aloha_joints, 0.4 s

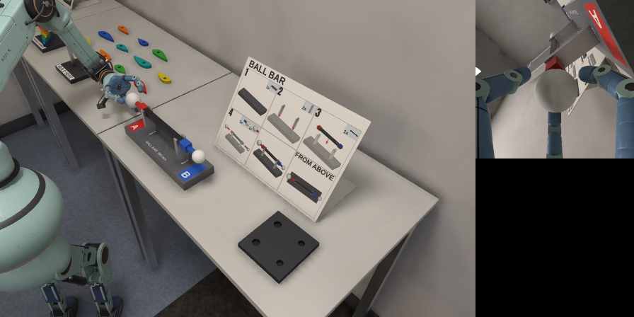R joints 19 54 95 -60 100 48, 271 -334 112, -77 -64 0, 60 -72 -35, 62, tips 0 -39 146, 34 20 147, -34 19 147. Torso joints 280. Base. Camera -741 -649 820, 72 -2 -70, -3 -100 0
[0.332, 0.937, 1.666, -1.042, 1.744, 0.836, 0.44, 0.000, -0.039, 0.146, 0.034, 0.020, 0.147, -0.034, 0.019, 0.147, 0.280, 0.000, 0.000, 0.000]

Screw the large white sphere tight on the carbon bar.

[0.307, 0.946, 1.633, -1.024, 1.768, 0.820, 0.49, 0.000, -0.043, 0.146, 0.038, 0.022, 0.147, -0.037, 0.021, 0.147, 0.280, 0.000, 0.000, 0.000]
